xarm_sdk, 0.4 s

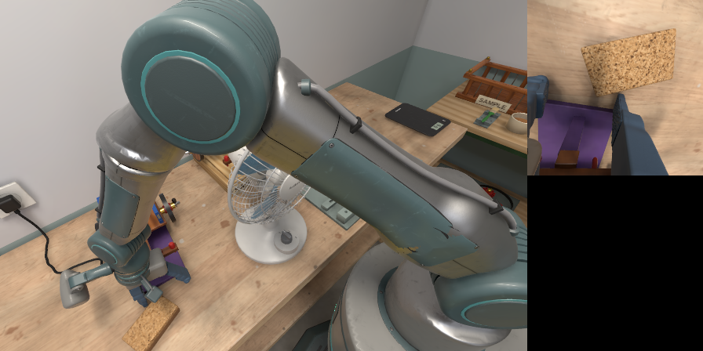R 522 327 22, 9 14 -99, 28 95 16, 90. Base. Camera 131 303 658, 49 -52 -70, -75 -66 -4
arm.set_servo_cartesian([521.5, 326.8, 22.2, 170.6, 2.6, 163.3])
arm.set_gripper_position(848)
base.move(0.0, 0.0, 0.0)

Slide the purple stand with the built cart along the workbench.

arm.set_servo_cartesian([533.4, 323.3, 14.6, 170.5, 2.7, 163.3])
base.move(0.0, 0.1, 0.0)
